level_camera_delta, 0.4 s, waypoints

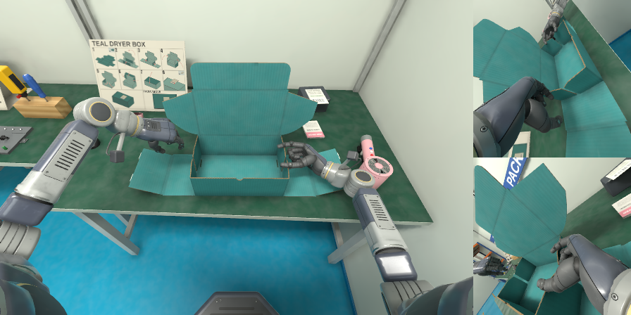R 154 531 448, -99 10 1, 1 0 100, 45, tips 20 5 125, 19 86 126, 6 44 69, -10 41 61, -22 40 55. L -210 498 449, 0 96 27, -97 6 -24, 25, tips 15 -19 124, 15 -75 126, 6 -43 73, -10 -40 63, -21 -39 59. Base. Head 0 50. Camera 636, 0 77 64, 100 0 0

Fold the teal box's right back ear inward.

R499508500498500500504t495499499i497504499m500500503r500500502l500500503 L478497498493490497500t500500500i500500500m499499501r500500502l500500501 B500500500 E499500
